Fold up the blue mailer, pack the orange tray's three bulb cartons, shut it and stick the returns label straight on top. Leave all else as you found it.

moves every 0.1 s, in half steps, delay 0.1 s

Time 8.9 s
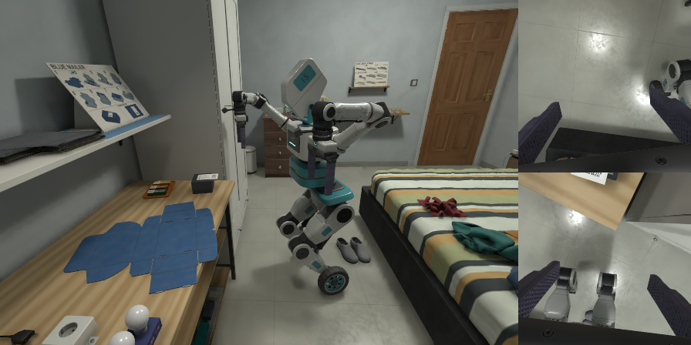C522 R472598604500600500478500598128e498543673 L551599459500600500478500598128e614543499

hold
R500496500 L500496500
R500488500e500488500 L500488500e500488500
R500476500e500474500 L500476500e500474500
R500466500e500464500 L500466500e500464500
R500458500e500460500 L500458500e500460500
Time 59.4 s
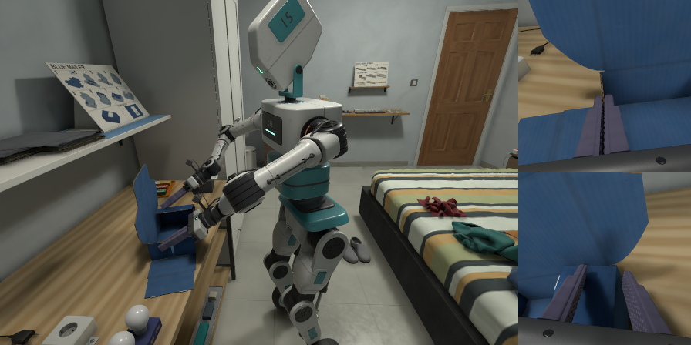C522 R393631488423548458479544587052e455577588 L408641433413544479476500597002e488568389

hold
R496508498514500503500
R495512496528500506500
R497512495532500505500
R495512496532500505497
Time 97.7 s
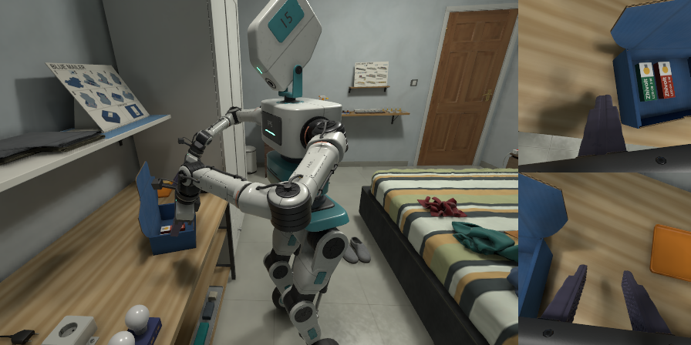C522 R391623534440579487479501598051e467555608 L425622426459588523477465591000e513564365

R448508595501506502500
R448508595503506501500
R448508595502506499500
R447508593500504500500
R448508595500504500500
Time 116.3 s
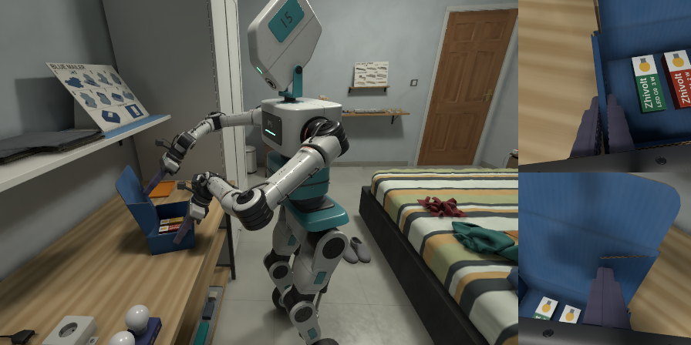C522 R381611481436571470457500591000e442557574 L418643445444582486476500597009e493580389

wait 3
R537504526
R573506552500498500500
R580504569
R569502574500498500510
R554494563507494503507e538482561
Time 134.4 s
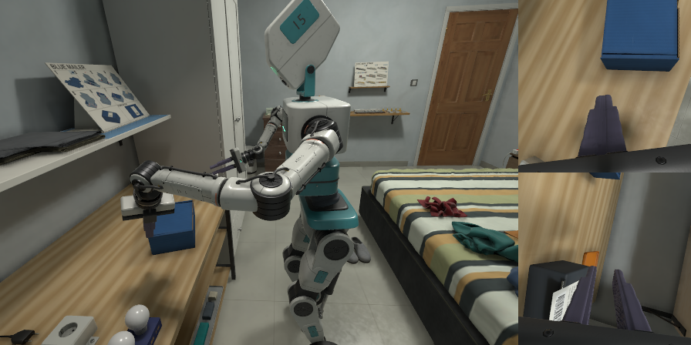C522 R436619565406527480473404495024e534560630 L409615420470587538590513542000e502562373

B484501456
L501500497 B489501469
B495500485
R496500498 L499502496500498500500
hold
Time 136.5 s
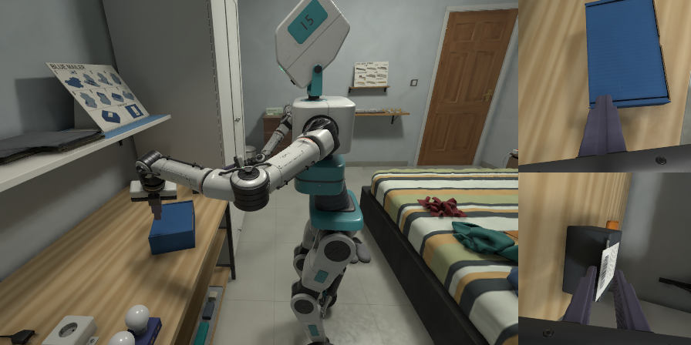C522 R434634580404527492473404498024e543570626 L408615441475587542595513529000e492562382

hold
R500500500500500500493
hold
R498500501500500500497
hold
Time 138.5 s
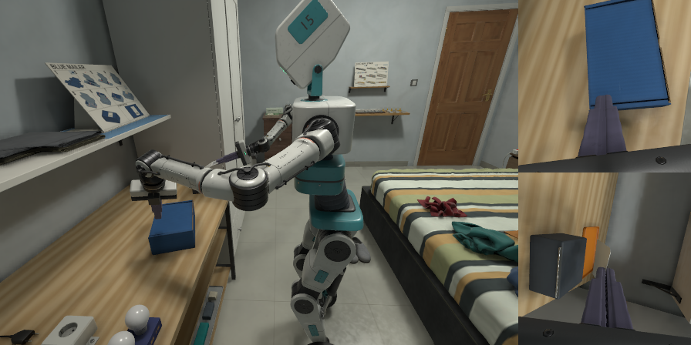C522 R438611570405530491471404497000e546560629 L407615442476587542595513529000e492562383

R456486405501496494500
R457486406501496494500
R457486406501496494500e412498441
R456486405499498496500e416496436
R457488403499496496500e423494431
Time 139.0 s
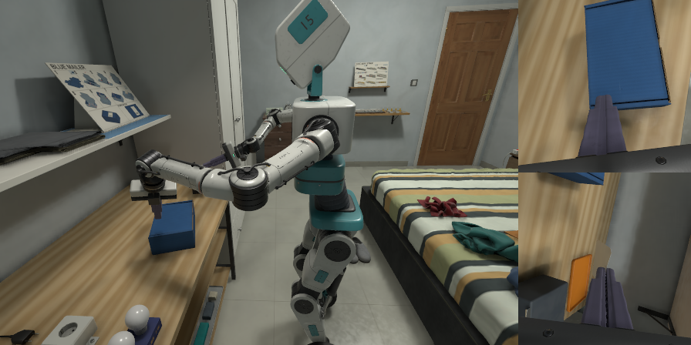C522 R426607544407534488466406495000e520561617 L407615442476587542595513529000e492562383

R466492402501496494500
R476496398503496493500
R486500396502494492500
R495504395502494492500e453496423
R499506395500494493500e458496420
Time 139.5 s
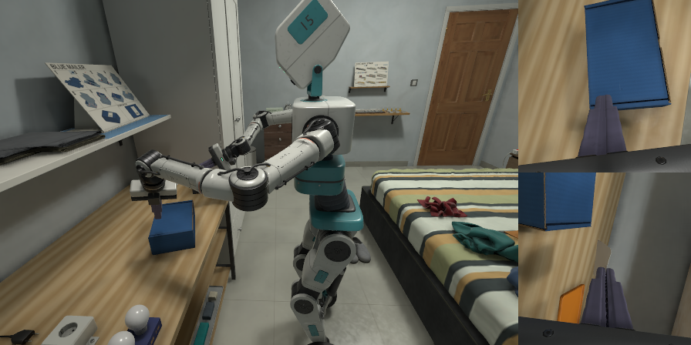C522 R417606516410540485460408493000e501561596 L407615442476587542595513529000e492562383

R501510393500494493500e464500418
R498516396502494492500
R493520396501494494500
R489530401
R486534411
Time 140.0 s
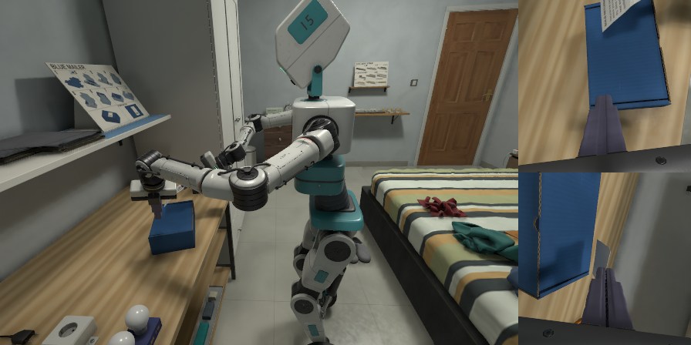C522 R416609487414547481455411489000e492562571 L407615442476587542595513529000e492562383

R491522446499500498500
hold
R501500502
hold
hold
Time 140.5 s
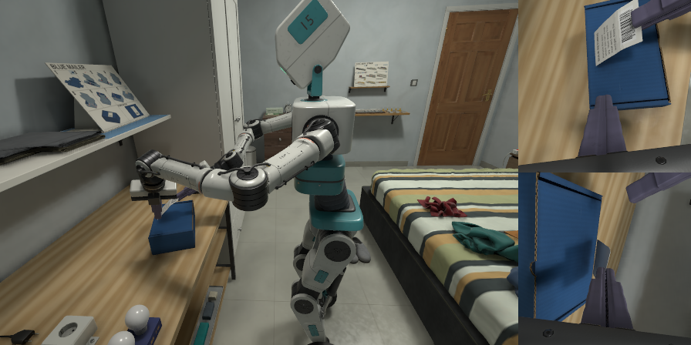C522 R414614475414547480454412490000e491566559 L407615443476587542595513529000e492562383

hold
R502530503e503508501 L488510537501502494500
R507556507 L475520574502506489500
R510558508 L469524590503508486500
R513548506 L468524586504506488500
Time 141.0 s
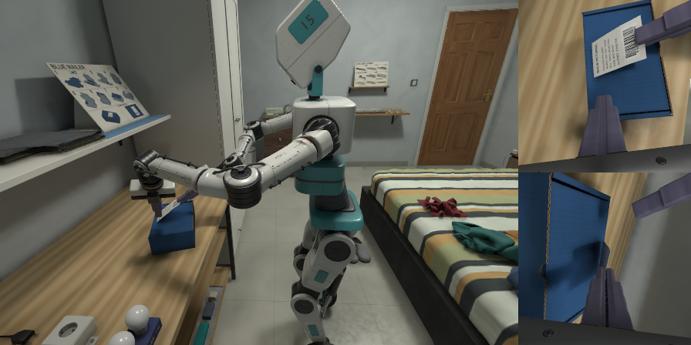C522 R415620475414547480454412489000e492569559 L405617450480588543596508527000e486563390

R514540503 L473524578502504492500
R511534502 L479530569501504494500
R507520503 L483534557
L487536545
L494532523
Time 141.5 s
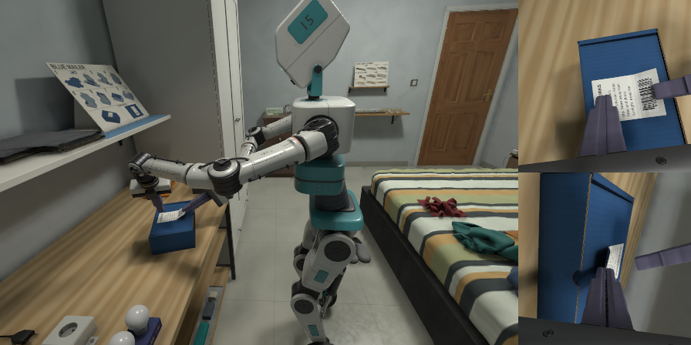C522 R418630476414547480454412490000e494575559 L398625471490588546598500522000e474566411

L498530508
L500528500
L499526498
L499516498
hold
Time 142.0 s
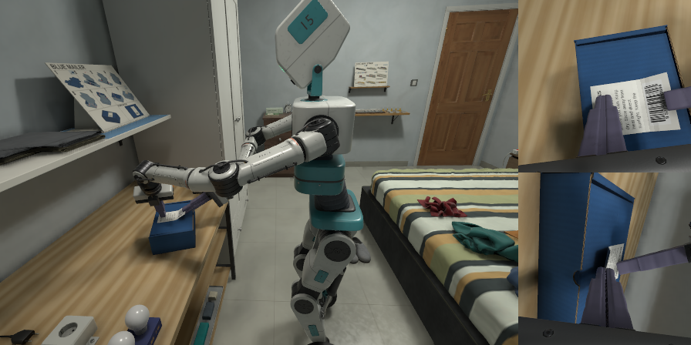C522 R418630476414547480454412490000e494575559 L397632474489588546597500522000e474569415

hold
hold
R500500500500500500514
R499496498
R500494500
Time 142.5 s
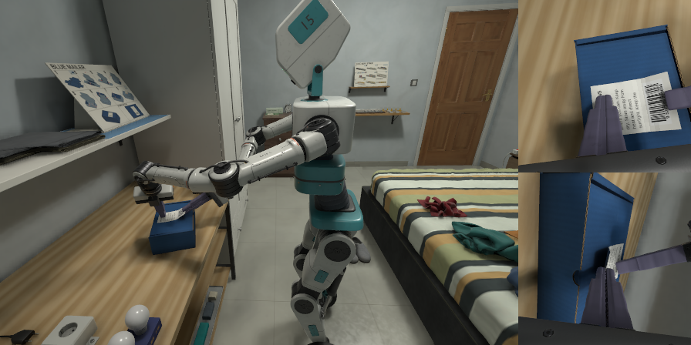C522 R418630476414547480454412490000e494575559 L397633474489588546597500522000e474569415

R500494500
hold
R501498502
R516496506
R531492513
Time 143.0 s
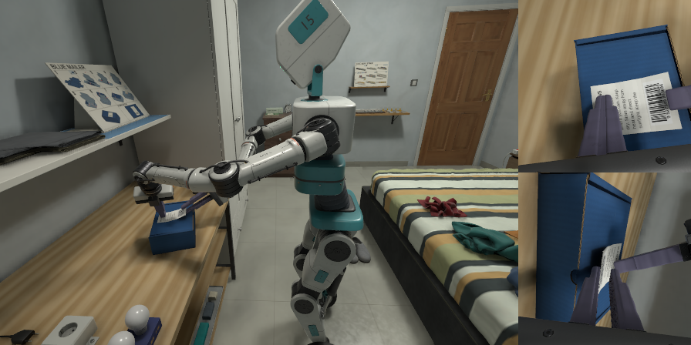C522 R418628476414547480454412490015e494575559 L397633474489588546597500522000e474569415

R524488537e499486542
R510484558500500500505
R487482574
R468480579500500500519
R453478574
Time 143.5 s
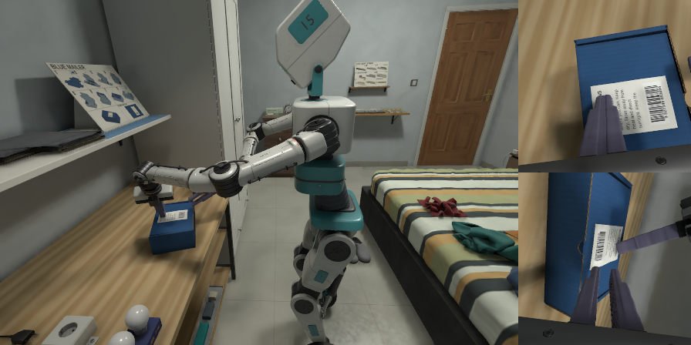C522 R422625488414547480454412490020e494571572 L397633474489588546597500522000e474569415

R441480566500500500513e504468543
R434480563
R434480563502500499514
R434480563
R438482558
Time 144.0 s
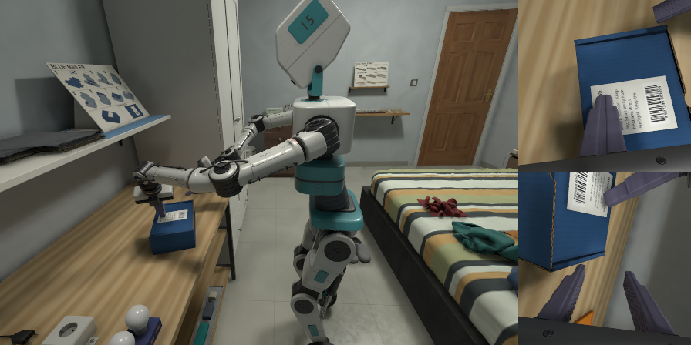C522 R407618507414547480454412489061e496563585 L397633474489588546597500522000e474570415

R461490536
R487498513
hold
hold
hold
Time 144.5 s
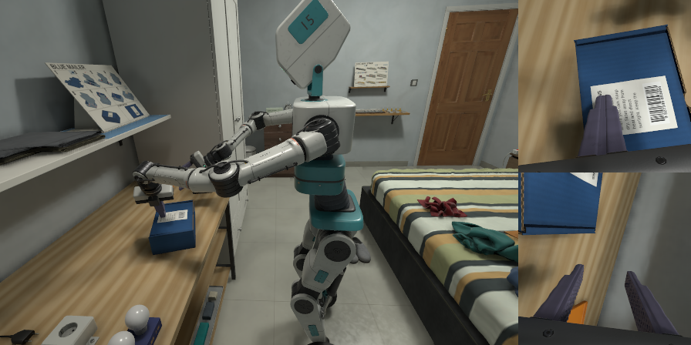C522 R399616515414547480454412489061e497560588 L397633474489588546597500522000e474570415

hold
R499502498
R499504498
R497504499
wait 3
L521486506499500498516e506494477
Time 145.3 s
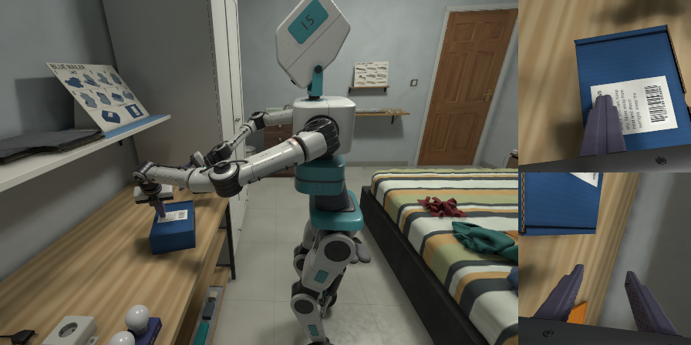C522 R399616515414547480454412489061e497561587 L397633474489588546597500522000e474570415

L543468510499500498528e514488452
L557466513e520492443
L562484514500500500532e522500450
L547510509
L526526507
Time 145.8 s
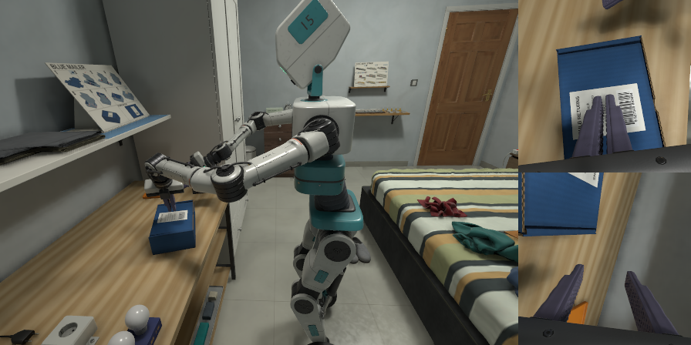C522 R399616515414547480454412489061e497561587 L408627477489588545597501523016e478568404

L512532504
L504528502
L500516500
hold
hold
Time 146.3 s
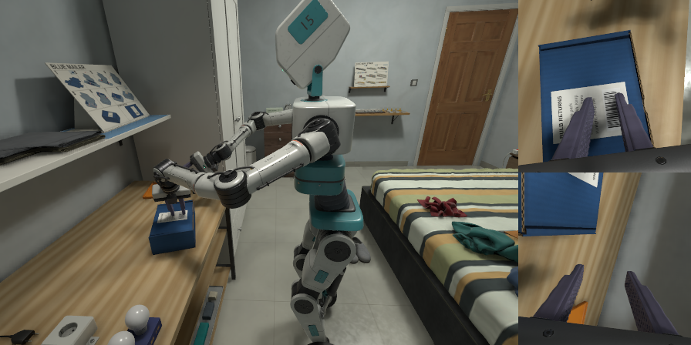C522 R399616515414547480454412489061e497561587 L412633478489588546597501523032e480571402

L503472493
L506438484499500498508
L513430462
L524450438502500499514
L528462426
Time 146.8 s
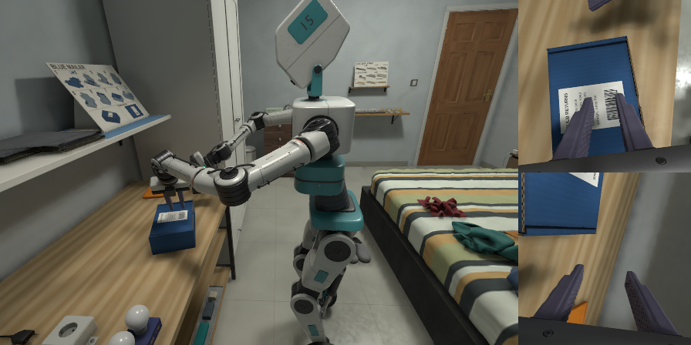C522 R398616515414547480454412489061e497561587 L414623473489589545597500523032e481567398

L530466422500502500507
L530468422e541478446
L530468422499500498507e543476450
L530468422e544478454
L527472429e544482458
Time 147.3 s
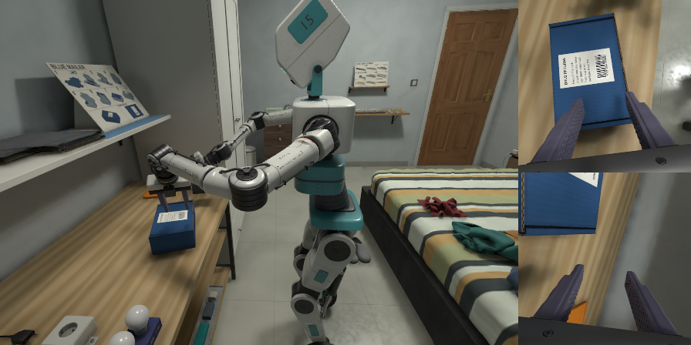C522 R398616515414547480454412489061e497561587 L422613452489588546597501523060e493562382

L517484457e525486476
L506494487
hold
R500500500
hold
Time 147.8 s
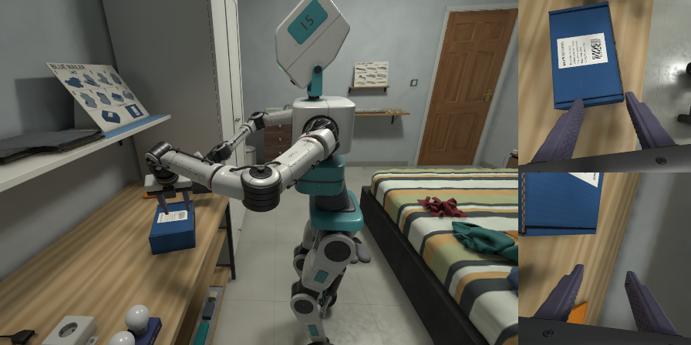C522 R398616515414547480454412489061e497561587 L425609442489588545597500523060e499559376

hold
hold
hold
hold
hold
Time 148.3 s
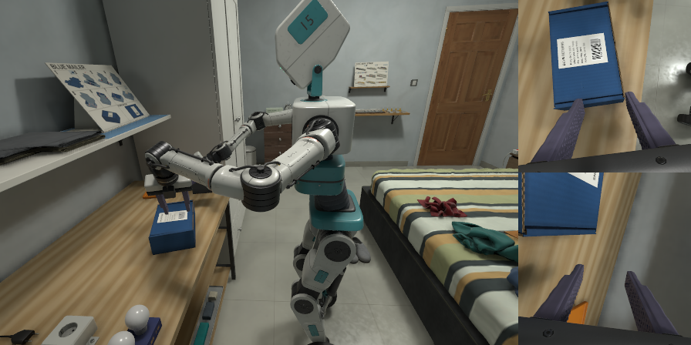C522 R398616515414547480454412489061e497561587 L425609442489588545597500523060e498559376

hold
hold
hold
hold
hold
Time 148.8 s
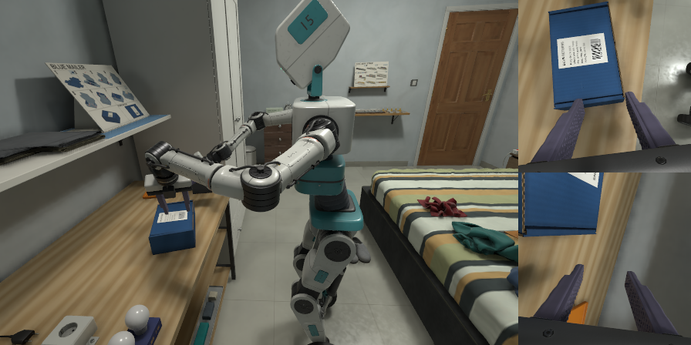C522 R398616515414547480454412489061e497561587 L425609442489588545597500523060e498559376

done
